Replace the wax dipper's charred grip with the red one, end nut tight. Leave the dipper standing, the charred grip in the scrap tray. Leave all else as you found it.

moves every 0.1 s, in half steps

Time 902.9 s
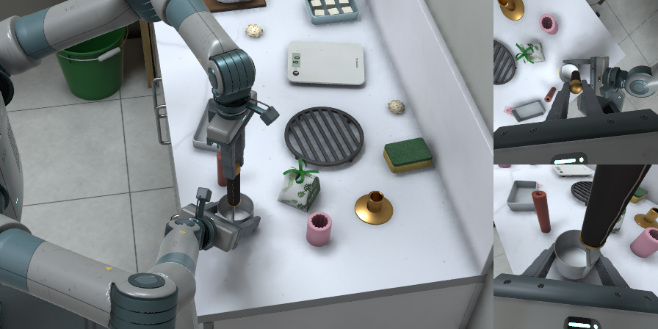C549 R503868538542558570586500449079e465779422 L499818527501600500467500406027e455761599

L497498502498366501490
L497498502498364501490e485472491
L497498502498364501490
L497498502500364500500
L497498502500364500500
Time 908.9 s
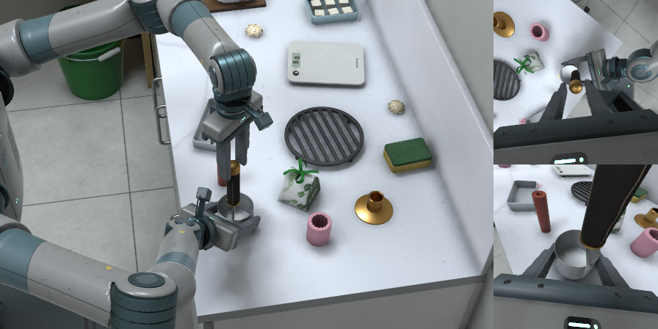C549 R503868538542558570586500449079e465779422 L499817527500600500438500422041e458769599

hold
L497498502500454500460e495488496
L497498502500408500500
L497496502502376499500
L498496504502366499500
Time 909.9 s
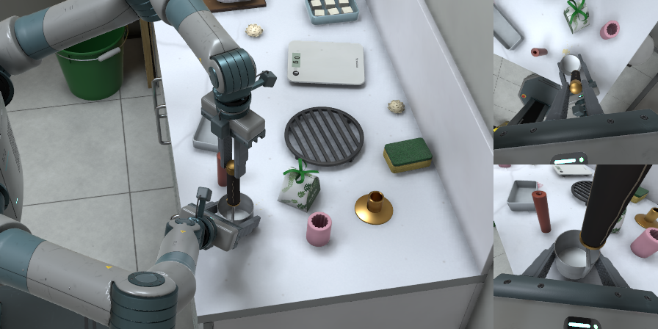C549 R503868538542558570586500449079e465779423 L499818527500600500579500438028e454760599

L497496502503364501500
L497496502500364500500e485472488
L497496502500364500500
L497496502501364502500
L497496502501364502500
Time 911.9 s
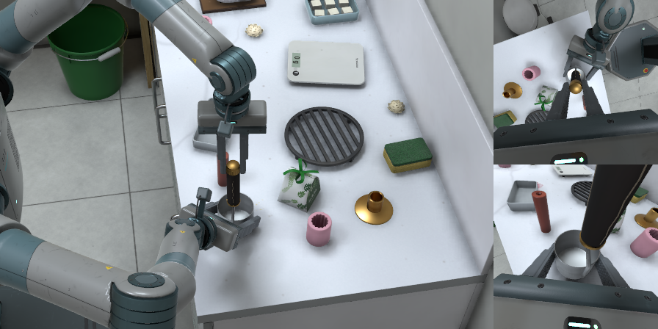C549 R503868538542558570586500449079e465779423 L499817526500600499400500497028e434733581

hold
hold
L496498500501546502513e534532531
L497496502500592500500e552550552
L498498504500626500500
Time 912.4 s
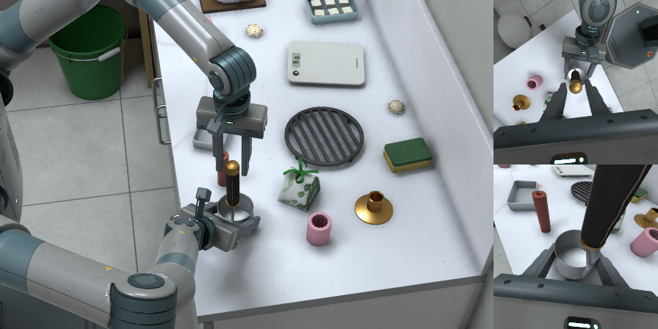C549 R503868538542558570586500448079e465779422 L499817526500600500405500530041e438736586

L500498504500634500500
L498498501500636500500
L497498499500634500500
L497500502500634500500
L497500502500636500500
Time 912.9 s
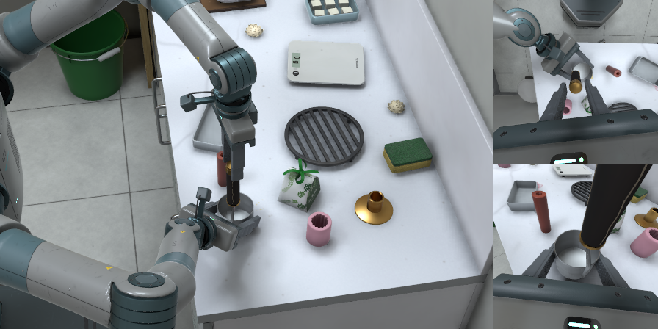C549 R503868538542558570586500449079e465779422 L499817527500600500477500597041e446745593

L497498502500636500500
L498498501498634501500e524536511
L498498501498630501500
L498498501500628500500e516528506
L497500502500628500500e515526505
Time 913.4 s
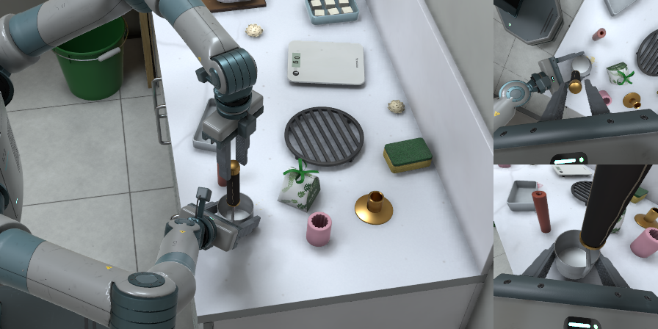C549 R503868538542558570586500449079e465779422 L499817527500600500571500571041e450753596

L497498502500632500500
L497500502500634500500
L498500501498636501500
L498498504498636501500
L497498502500636500500e514530503
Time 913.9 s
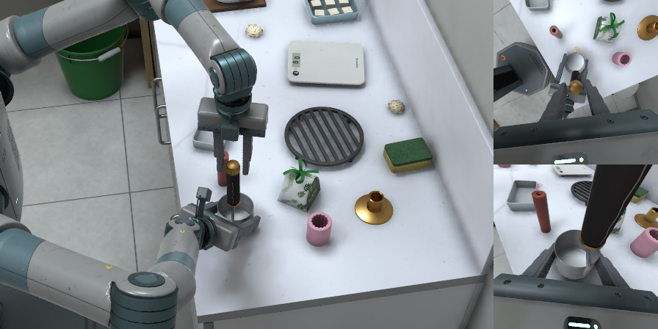C549 R503868538542558570586500449079e465779422 L499817527500600500597500476041e454759598

L497498502500634500500
L498498501500634500500
L498500501500636500500
L498500501500636500500
L497498502500636500500e511524498
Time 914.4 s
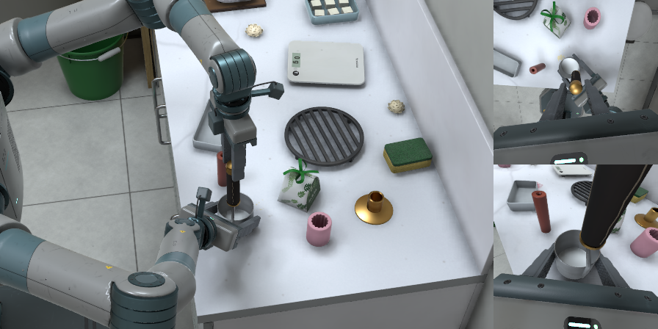C549 R503868538542558570586500449079e465779422 L499817527500600500528500404041e457765599

L497498502500636500500
L497498502500636500500
L498500501500632500500
L498498501500598500500
L498498501500554500500
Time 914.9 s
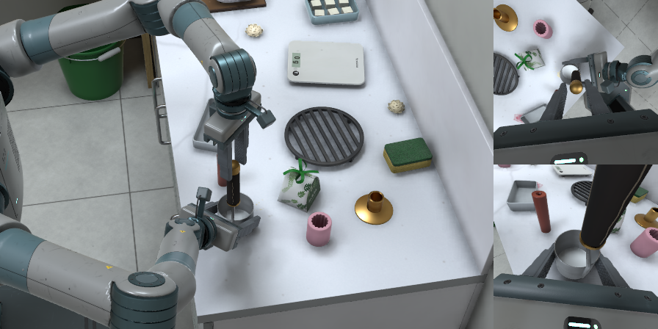C549 R503868538542558570586500449079e465779422 L499817527500600500441500419041e459770599

L497498502
hold
hold
L497498502499454498460
L497498502499406498500
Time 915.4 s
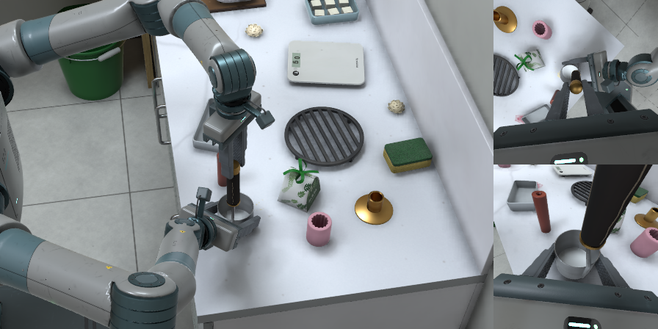C549 R503868538542558570586500449079e465779422 L499817527500600500449500414027e459770599

L497496502500374500500e491476496
L498496501500366500500
L498496501500364500500
L497496502502364499500
L497496502502364499500
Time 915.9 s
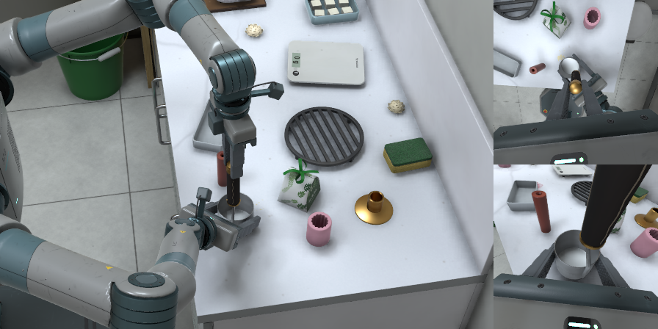C549 R503868538542558570586500449079e465779422 L499817527500600500547500412027e457765599

L497496502500364500500
L497496502500364500500e487474491
L497496502500364500500
L497496502500364500500
L497494502500364500500
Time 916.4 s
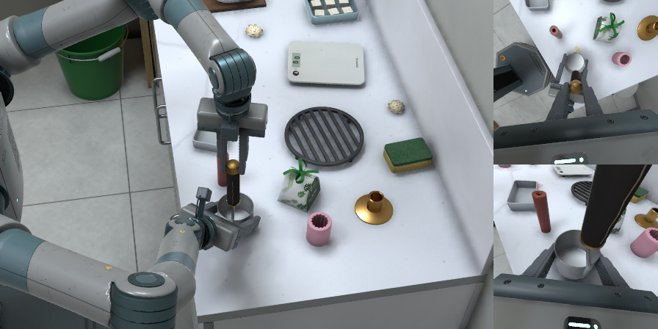C549 R503868538542558570586500449079e465779422 L499817527500600500600500496027e454759598

L497494502500364500500
L497494502500364500500e483466485
L497494502500364500500
L497494502500364500500
L497494502500364500500
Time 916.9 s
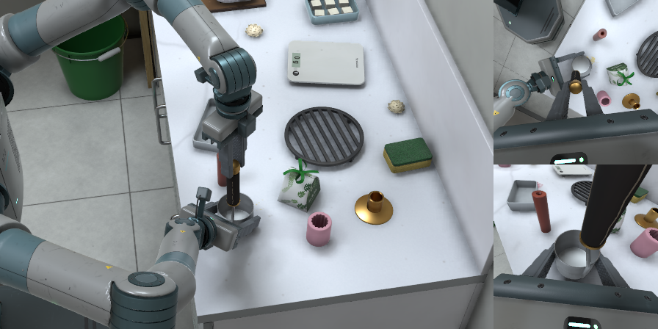C549 R503868538542558570586500449079e465779423 L499817527500600500553500585027e450751596

L498494501500364500500
L498494501500364500500
L497494502500364500500e478468474
L497494502500364500500
L497494502500364500500
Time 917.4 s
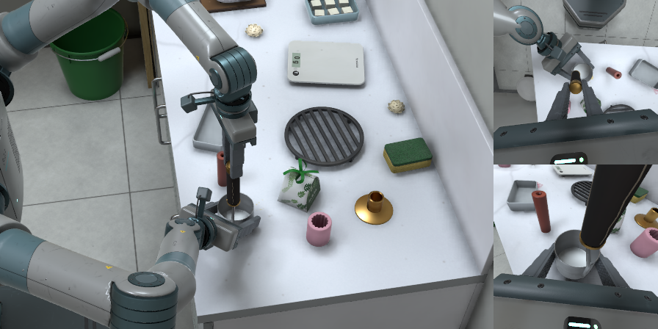C549 R503868538542558570586500449079e465779423 L499817527500600499454501589027e444744593

L497492502500364500500
L498492501500364500500
L498494501500364500500
L497494502500372500500e473472458
L497492502500412500500
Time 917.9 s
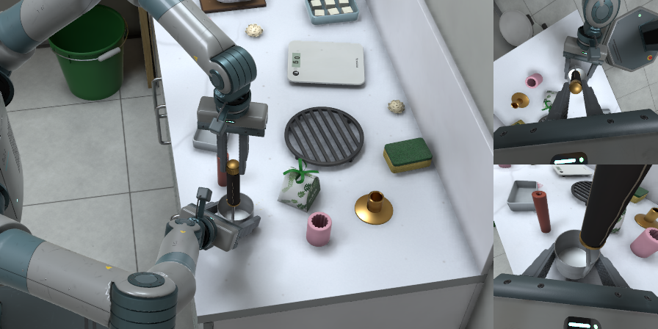C549 R503868538542558570586500449079e464779422 L499817527500600499400500508027e438737587

L497492502500456500500
hold
hold
hold
L497494502500546500514e528528522
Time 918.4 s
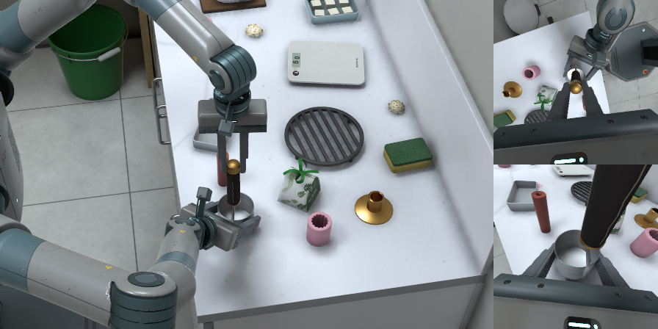C549 R503867538542558570586500449079e464779423 L499817527500600499400500498027e436735585

L497494502500592500500
L498496504501624502500
L498500504500632500500
L497500502500636500500
L497500502500636500500
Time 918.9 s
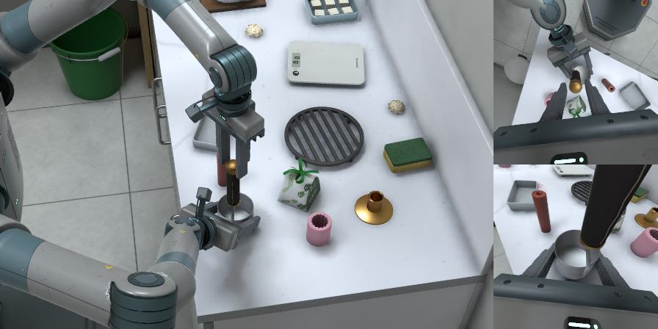C549 R503868538542558570586500449079e465779422 L499816527500600499440500580041e444743592

L497500499500636500500
L498500501500636500500
L497500502500636500500
L497500502500634500500
L497500502500630500500e519530507
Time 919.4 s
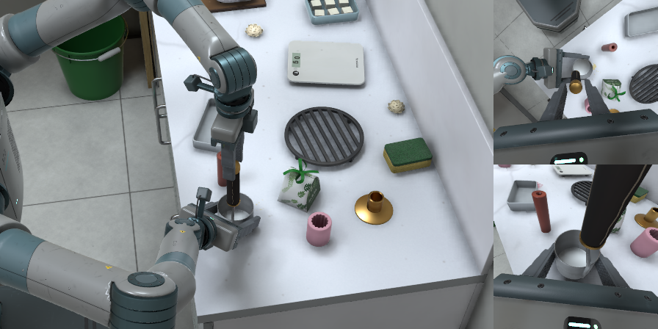C549 R503868538542558570586500449079e464779422 L499817527499600500538500592041e450751596

L498498501498628501500e513520501
L497498502500628500500
L497498502500632500500
L497500502500634500500
L498498501500634500500
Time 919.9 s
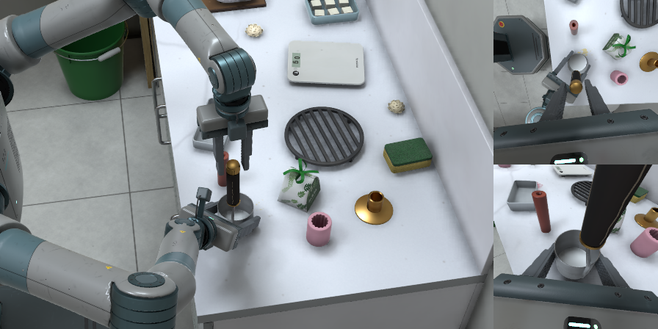C549 R503868538542558570586500449079e465779422 L499817527500600501598500517041e453756597

L498500501498634501500
L498498501500636500500e514530500
L497500502500636500500
L497498502500636500500
L497500502500636500500
